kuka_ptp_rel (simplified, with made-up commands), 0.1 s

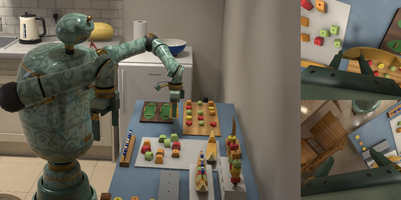R joints 137 61 -105 102 157 -130 87, 454 -344 1129, 0 0 -100, 0 100 0, 110. L joints 123 65 -123 115 120 -88 92, 442 326 927, 1 -2 -100, -34 94 -2, 49. Torso joints 284. Base. Camera 1086 -1415 1721, -38 85 -37, 91 41 1

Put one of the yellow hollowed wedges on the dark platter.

L: PTP_REL {A1 0.94, A2 4.70, A3 -0.23, A4 1.40, A5 -0.33, A6 -2.32, A7 -1.94}
L: GRIP(45.3)
